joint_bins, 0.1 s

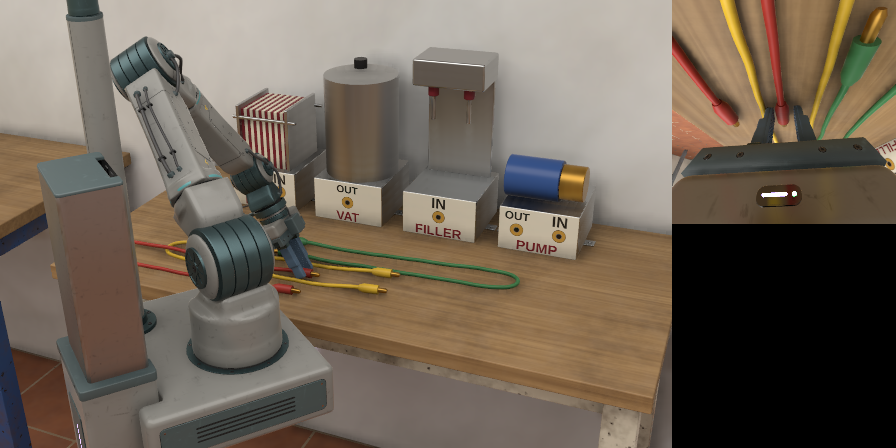R joints -98 50 -43 116 11 35 102, 325 324 17, 30 -35 -89, 75 66 -1, 27. Torso joints 529. Base. Camera -342 -1185 898, 40 81 -43, 89 -46 -3

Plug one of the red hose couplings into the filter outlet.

128 128 128 128 128 128 128 0 128 128 128 128
